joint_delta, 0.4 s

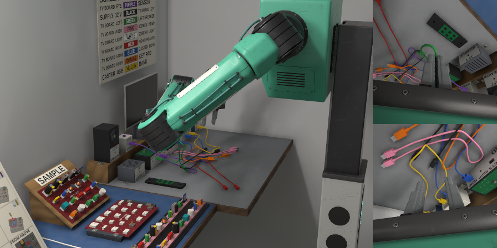R joints 34 63 -64 114 42 -80 102, 478 -389 151, 18 -22 -96, 77 64 -1, 33. L joints 47 28 -76 116 47 -82 19, 453 7 205, 14 -26 -96, 88 48 0, 3. Torso joints 849. Base. Camera -226 1705 803, 34 -89 -29, -93 -36 1

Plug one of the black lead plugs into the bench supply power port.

R503399494422404356740496 L532383497497529336643497 B500500500
